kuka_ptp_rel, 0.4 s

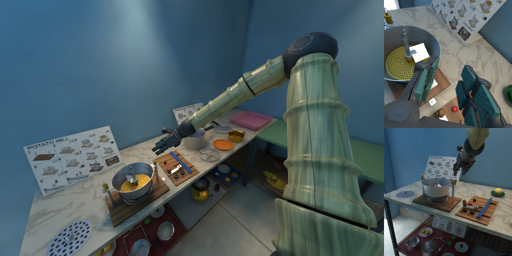R joints 150 36 13 118 40 -13 75, 748 -192 245, 48 61 -63, 79 -62 0, 42. Torso joints 575. Camera 129 -47 674, 77 -46 -44, -51 -86 0

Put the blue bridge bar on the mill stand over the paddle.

PTP_REL {A1 -4.99, A2 -8.66, A3 -5.31, A4 -16.88, A5 -14.22, A6 -31.40, A7 -3.03}
